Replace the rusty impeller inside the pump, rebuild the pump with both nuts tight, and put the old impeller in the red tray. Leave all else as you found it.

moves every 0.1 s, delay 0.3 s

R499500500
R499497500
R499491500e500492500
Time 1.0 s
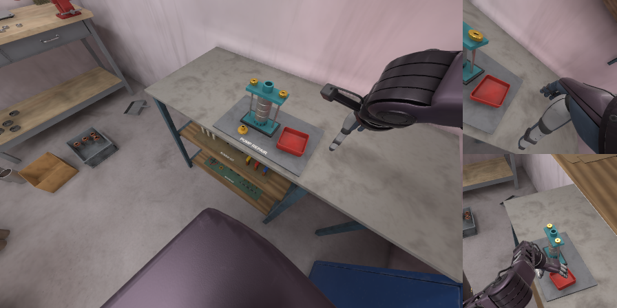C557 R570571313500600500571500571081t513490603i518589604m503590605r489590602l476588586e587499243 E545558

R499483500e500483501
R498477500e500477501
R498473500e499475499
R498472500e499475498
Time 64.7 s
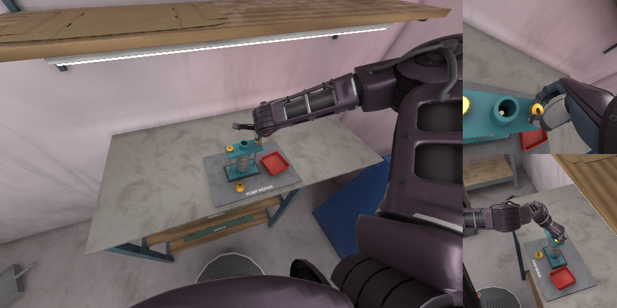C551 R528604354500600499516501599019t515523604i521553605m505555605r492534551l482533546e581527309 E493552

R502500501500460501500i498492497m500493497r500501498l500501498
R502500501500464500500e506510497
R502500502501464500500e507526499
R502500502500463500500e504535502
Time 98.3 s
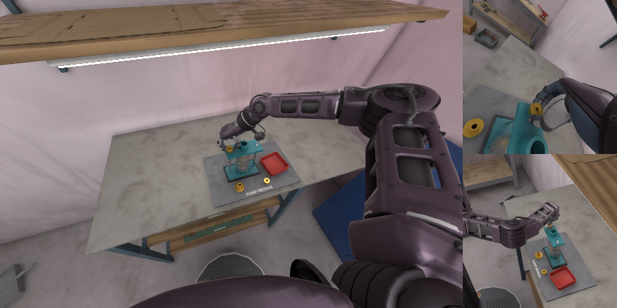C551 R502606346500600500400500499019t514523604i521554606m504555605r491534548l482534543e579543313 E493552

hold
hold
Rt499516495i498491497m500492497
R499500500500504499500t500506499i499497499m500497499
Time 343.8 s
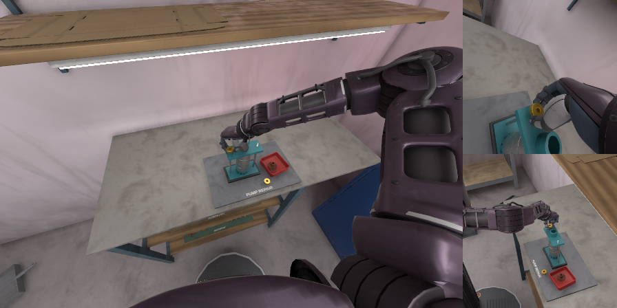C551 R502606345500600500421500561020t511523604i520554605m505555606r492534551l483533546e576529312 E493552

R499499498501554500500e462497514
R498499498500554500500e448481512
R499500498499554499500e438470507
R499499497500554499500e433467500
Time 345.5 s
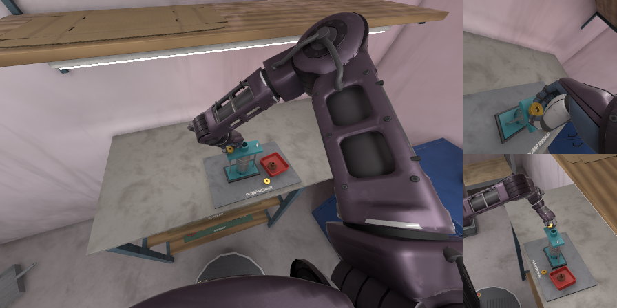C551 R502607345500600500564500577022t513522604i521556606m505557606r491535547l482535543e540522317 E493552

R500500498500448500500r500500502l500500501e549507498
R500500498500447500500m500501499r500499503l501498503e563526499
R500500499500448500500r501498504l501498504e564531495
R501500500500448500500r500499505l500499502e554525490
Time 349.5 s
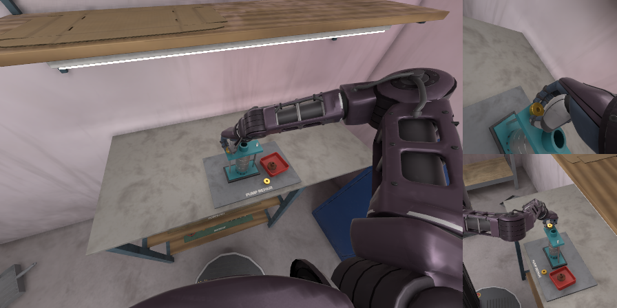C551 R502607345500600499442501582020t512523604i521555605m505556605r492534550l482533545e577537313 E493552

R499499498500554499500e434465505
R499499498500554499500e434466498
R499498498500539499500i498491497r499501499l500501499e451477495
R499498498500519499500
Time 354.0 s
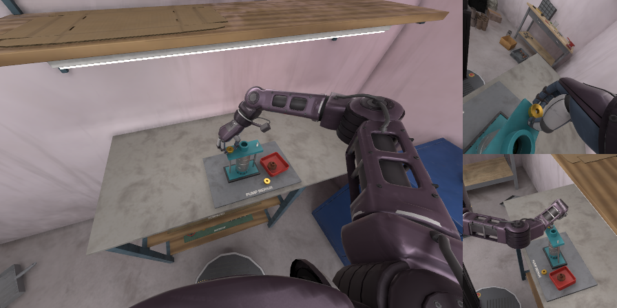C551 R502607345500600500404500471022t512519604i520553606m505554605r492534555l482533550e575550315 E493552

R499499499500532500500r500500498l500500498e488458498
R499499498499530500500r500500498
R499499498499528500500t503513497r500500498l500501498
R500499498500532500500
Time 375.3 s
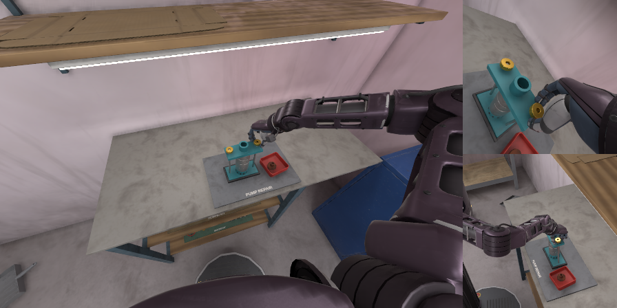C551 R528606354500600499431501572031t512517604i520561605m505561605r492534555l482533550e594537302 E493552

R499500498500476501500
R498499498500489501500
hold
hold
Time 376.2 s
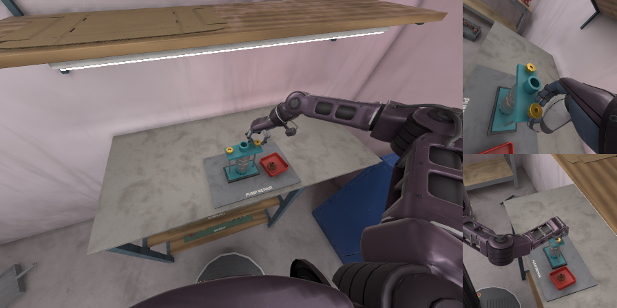C551 R528607355499600499403499526031t512517604i520561605m505561605r492534555l482533550e594548303 E493552

R499499497500501500500i500495500m500495500
Ri500495500m500495500
R499499498500501499500i500495500m500499500
R500499498500508499500t500505499i500499499m500499499
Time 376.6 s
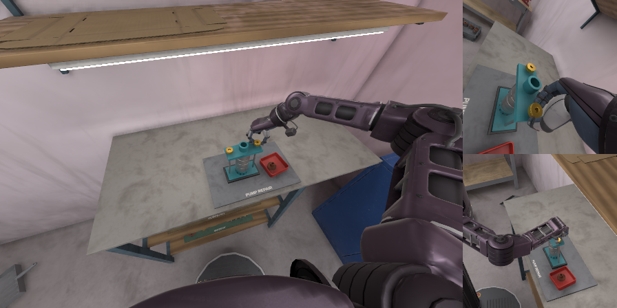C551 R528607355499600499403500526025t512518605i520556605m505555605r492534555l482533550e594548303 E493552

R500499498500522499500t500511498i499497498m500496498r500500499l500500499
R500499498501533500500t501516497i499494498m499493497r500500497l500500498
R499499498501538500500t502512497e503480495
R499499498500538500500t502512497i499492498m499492497l501500498
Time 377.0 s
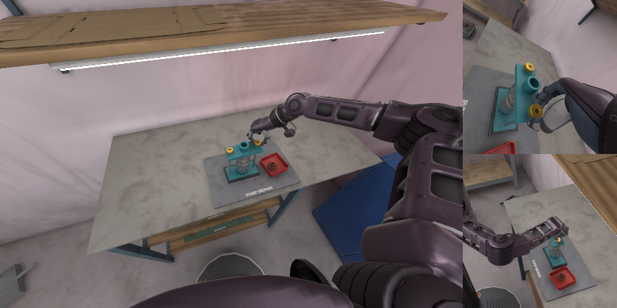C551 R528607354500600499406500535023t513519604i520553605m505554605r492534555l482533550e595547302 E493552

R499499498499538500500t503512497m500491496r500500498l501500498
R499499498500542500500r500500498
R499499498500549500500r500500498l500500498e485502513
R498498498500553500500
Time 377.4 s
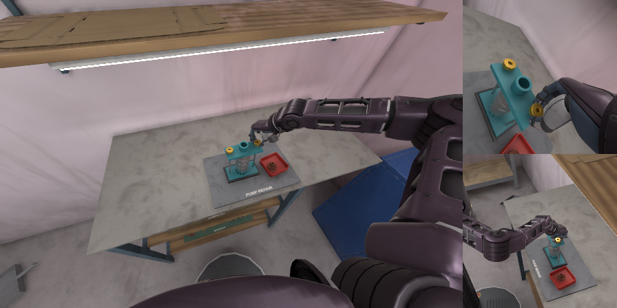C551 R528606354500600499436501577020t511521604i520553605m504554605r492534552l483533548e596540301 E493552

R498499498500555499500r500500498l500500498e467494524
R497499497500555499500e455479526
R498498497500554499500e445467524
R498498497500555499500r500501498l500501499e438462519
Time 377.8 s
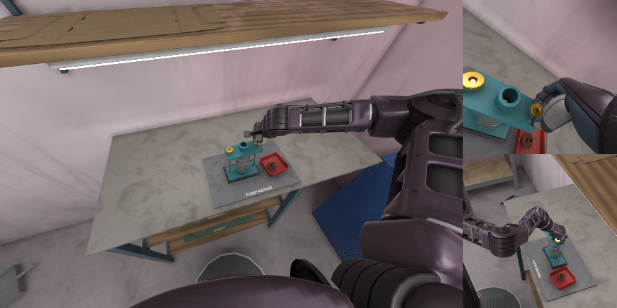C551 R528606354499600499501501600020t512521604i520553605m505554605r492534550l482533545e590541305 E493552

R498498497499555499500e436466513
R498498498499555499500e438474508
R498498498499554499500e443484505
R497498498500539499500t504512497i498492497m500491497r499501499l500501499e461492502
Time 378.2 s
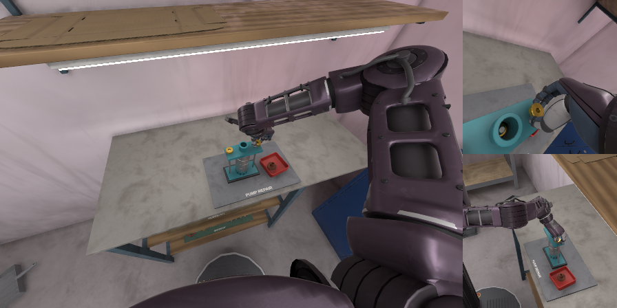C551 R528606354499600500571501571020t512522604i520553605m505554605r492534548l482534544e569530314 E493552

R496498498500518499500
hold
hold
Rt502511497i499493498m500492497r500501500
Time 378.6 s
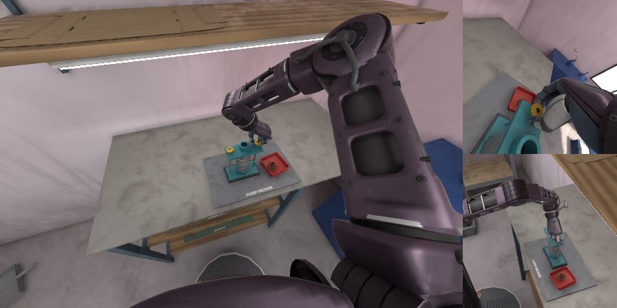C551 R529606354500600501599500515020t512521604i520553605m505554605r492535547l482535543e549522317 E493552

Rt501505499i499497499m500496499
Rt500499500i500501500m500501500r500499500
R497498498499496501500t500497500i500502500m500502500r500499500
R497499498499478501500t500495500i500504500m500504499
R498499499500458500500t500497500
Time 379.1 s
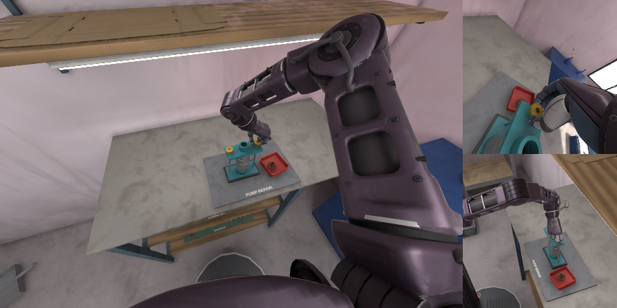C551 R529606354500600500599500514021t513521604i520554605m505555606r491536547l482535543e547522317 E493552

R499499498500448500500
R499500497500446500500e544499491
R499500498500446501500e561518491
R499500499500446501500i500501500m500501500e571532487
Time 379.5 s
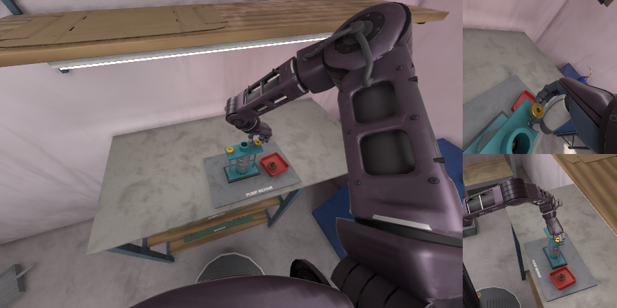C551 R529606354500600500586500552029t513517604i520558605m505559605r491535547l482535543e551519315 E493552

R500499500500447501500e568539481
R499499499501446500500e561540476
R499499499501447500500i500501500m500501500r500499503l500499501e547531476
R500500499500449500500i500501500l501498504e533519479
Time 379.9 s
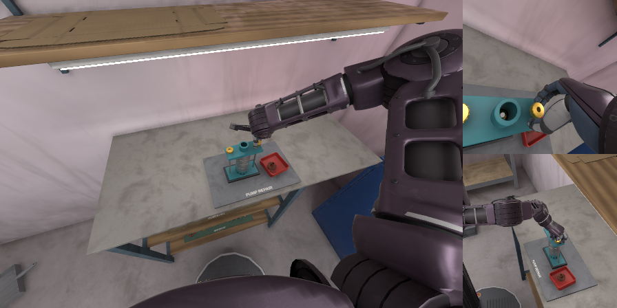C551 R528606354500600499525501597030t513517604i520559605m505560605r491535547l482535543e573525311 E493552

R500500500500455501500r500499506l500499503
R499500500500461501500l500499505
R499499501500464501500
R499499501501465500500r500500502l501499503e504518500
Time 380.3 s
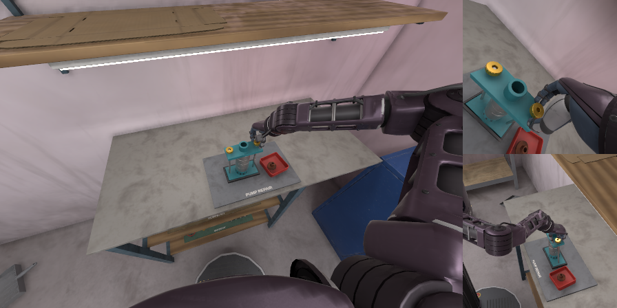C551 R528606354501600499452501588031t513517604i520560605m505561605r492534550l482534545e592537303 E493552

R499500500501464500500r500500502e505534501
R500501499500464500500
R499500499500475501500
hold
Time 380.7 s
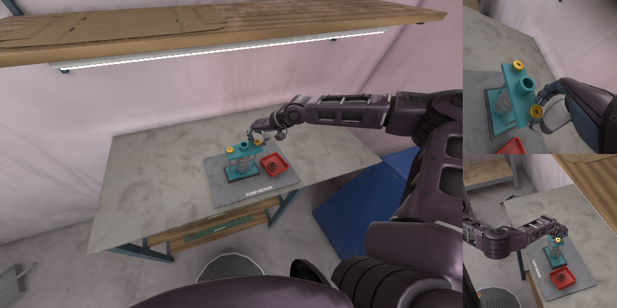C551 R528606354500600500415501552031t513517604i520561605m505561605r492534554l482533549e595539302 E493552

R498499498
hold
hold
hold
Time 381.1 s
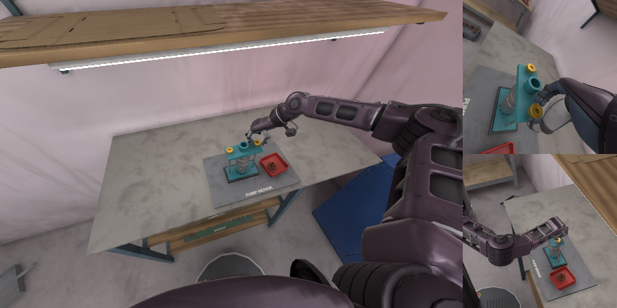C551 R528606354500600499404500526031t513517604i520561605m505561605r492534555l482533550e594547303 E493552

Rt500504500i500495500m500495500
hold
Rt500504500i500495500m500495500
Rt500499500i500494500m500495500
R499500499500501500500i500494500m500495500
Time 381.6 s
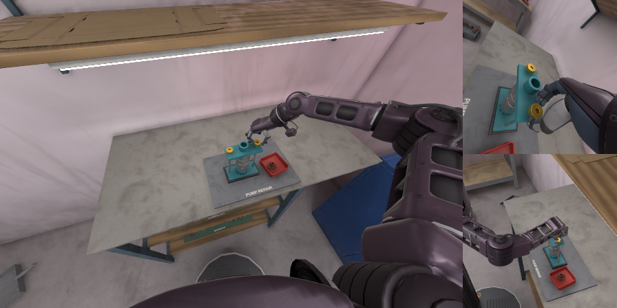C551 R528606354500600500404500526029t513518604i520560605m505560605r492534555l482533550e594547303 E493552

R499500499500504500500t500501500i500499500m500499500
R500500499500516499500t501509499i499498499m500499499
R500500498500530499500t501515497i499496498m500496498r500500498l500500498
R500500498500537500500t501516496i499493498m500494497e504479494
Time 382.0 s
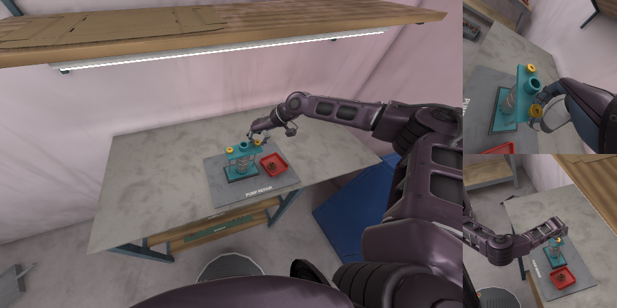C551 R528606354500600500404500527023t513518604i520553606m505554606r492534555l482533550e594547303 E493552

R499500498500538500500t502514496m500493497r500500497l501500498
R498500498500537500500i498491497m499491496l501501498
R498500499500540500500t504513497m499490497r500500498
R499499499500547500500r500500498l500500498e489503510
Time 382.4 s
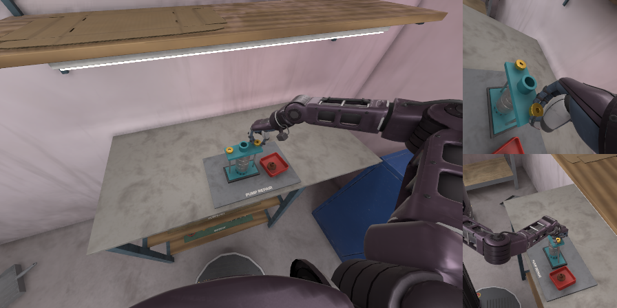C551 R528606354500600500419500559020t511522604i520554605m505555605r492534553l482533548e596542301 E493552

R499499499500552500500
R498499499500555500500r500500498l500500498e472499522
R498499498500554499500e461485525
R498500497500554499500e449471525
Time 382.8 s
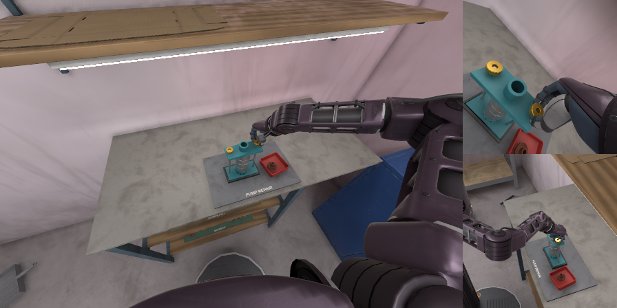C551 R528606354500600499465501594020t512522604i520554605m505555605r492534551l483533546e593541303 E493552

R498499498500555499500r500501498l500501499e442465521
R498499498499555499500e436466516
R498499497499555499500e437470510
R498499497499555499500e441480506
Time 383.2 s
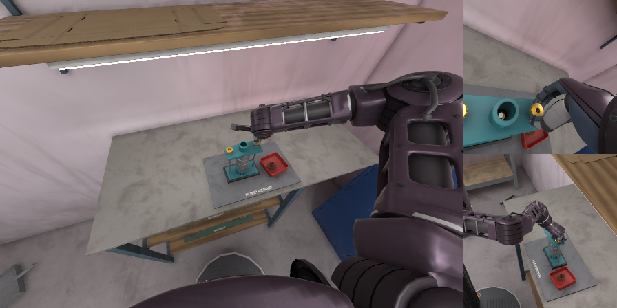C551 R528606354499600500540501592020t512522604i520553605m505555605r492533549l482533544e578535312 E493552

R498498498500547499500e453489503
R497498498500527499500t503514496r500501499l500501499
R497499498499509500500
hold
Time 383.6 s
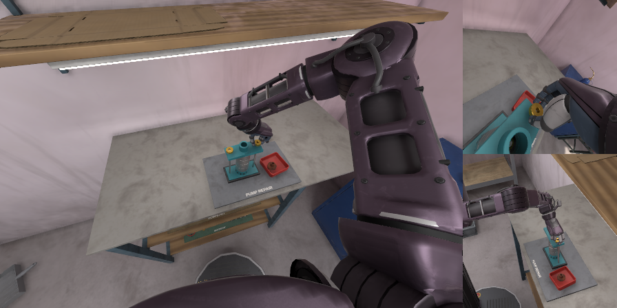C551 R529606354499600500593501537020t513522604i520554605m505554605r492534548l482534544e554523317 E493552

hold
Rt502509498i499495499m500495498
Rt500501500i500499500m500499500
R497499498500499500500t500498500i500502500m500502500
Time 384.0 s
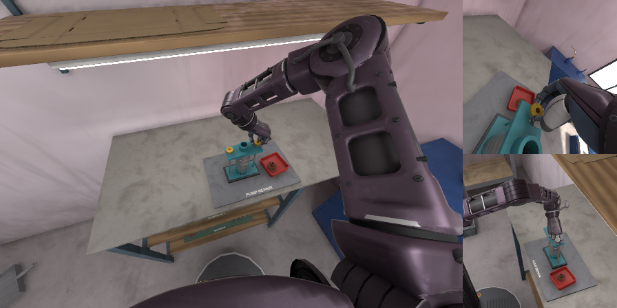C551 R529606354500600500599500514020t513522604i520554605m505555606r492535547l482535543e547523317 E493552

R498499498500496500500t500496500i500503500m500503500
R498499498500478500500t500495500i500506499m500506499r500500501l500500501
R499499499500459500500t500497500i499505499r500499503e516484492
R499500498500448500500r500499506l500498504
R500500497500446500500i500501500m501500500l501497504e545501492
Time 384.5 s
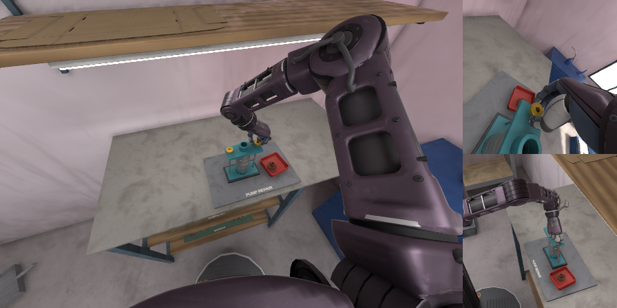C551 R528606354500600500599500516025t513520604i520557606m505558606r492535547l482535543e548522317 E493552

R499500497499446501500r500499503l501499504e564520491
R499500499500446501500r500499502l500500503e572534487
R500500500501446501500r500500502e569540481
R500499500501447501500e562541476
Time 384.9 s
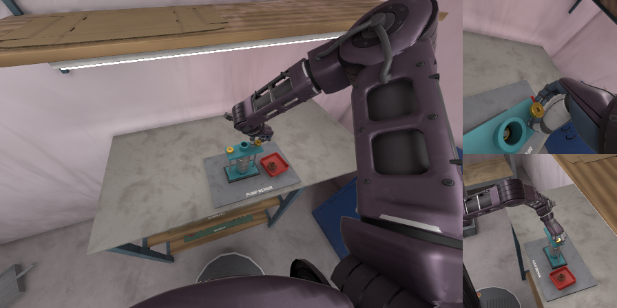C551 R529606354500600499567500574032t512517604i520562605m505562605r492534552l482533546e559518314 E493552

R500499500501448500500r500501502l500500501e547531476
R500499499500449500500e533520479
R500499500500455501500
R500500500500461501500
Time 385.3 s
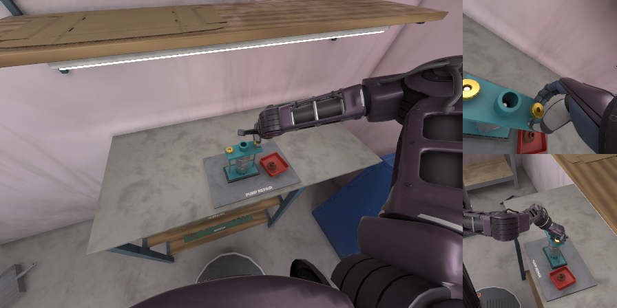C551 R528606354500600499496501600032t512517604i520561605m506561605r492534554l482533549e585533307 E493552

R499500501500465501500
R499499501501465500500e503515500
R499499501501463500500e505531500
R500500499500464500500e501534503
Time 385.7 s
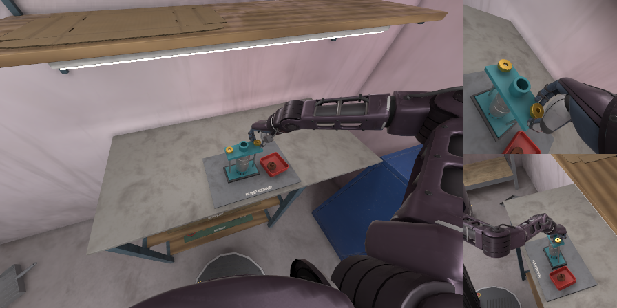C551 R528606354500600499435501576032t512517604i520561605m506561605r492534556l482533550e594537301 E493552

R499500498500475501500
hold
hold
hold
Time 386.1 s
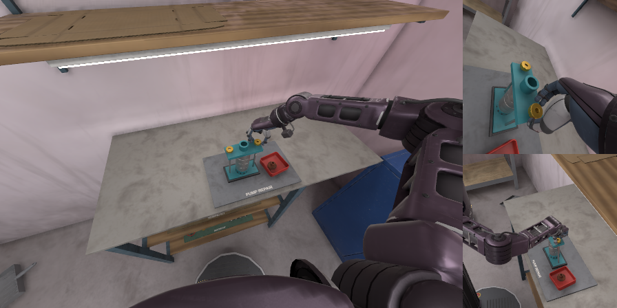C551 R528605354500600500406500535032t512517604i520561605m506561605r492534556l482533550e595545302 E493552

hold
hold
Rt500505500i500496500m500495500
hold
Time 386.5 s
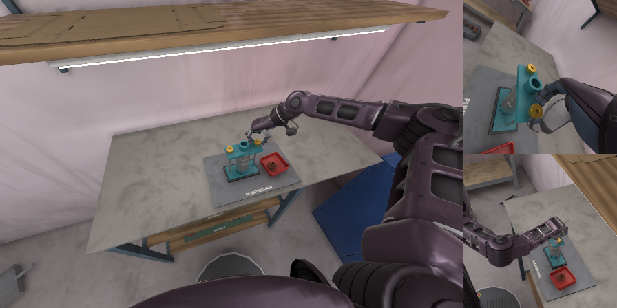C551 R528605354500600500403500526032t512517604i520561605m506561605r492534556l482533550e594547303 E493552

Ri500496500m500495500
R499499499500501500500t500499500i500496500m500495500
Ri500496500m500495500
Ri500496500m500499499
R499500499500501500500i500496500
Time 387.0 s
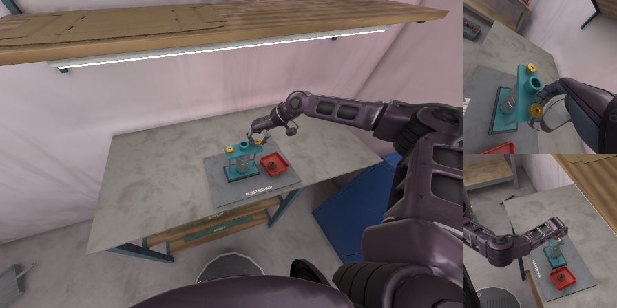C551 R528606354500600500404500526025t512520605i520558605m506557605r492534556l482533550e594547303 E493552

R499500499500504500500i500496500
R500500499500516499500t500505500i499499500m499497500
R500500498500529499500t501510498i499497499m499495499r500500498l501500499e505481494
R500500498500537499500t501512497i499496498m500494498l501500498
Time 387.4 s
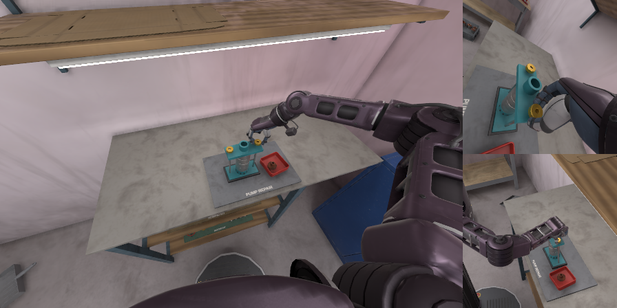C551 R528605354499600500404500528024t512518605i520553605m506555605r492534556l482533550e595547302 E493552

R499499498500538500500i499494498m500493498r500500497e498481499
R499499498500537500500t502511498i499493498m500492497l500500498
R499499498500539500500t503512497i499492497m500491496r499500498l500500498
R499499498500547500500r499500498
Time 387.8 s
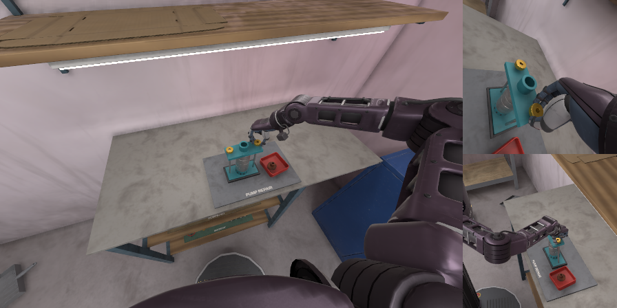C551 R528606354501600499419501559020t512521604i520554605m505555605r492534554l482533549e596542301 E493552

R499499498500552500500r500500498l500500498
R498499498501554500500i498493498r500500498e472500522
R497499498500555499500e457484527
R497499498500555499500m499491497r500500498l500501498e447469526
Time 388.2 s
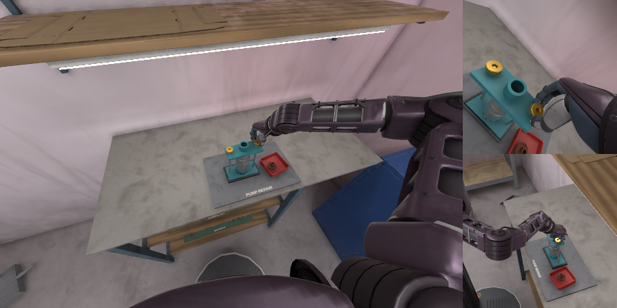C551 R528606354500600499465501594020t512522604i521553605m506555605r491534552l482533546e594540302 E493552

R498499498500555499500e441463521
R498498497500555499500e438466515
R498498497499555499500r500501499l500501499e438472510
R498498498499554499500e442480506
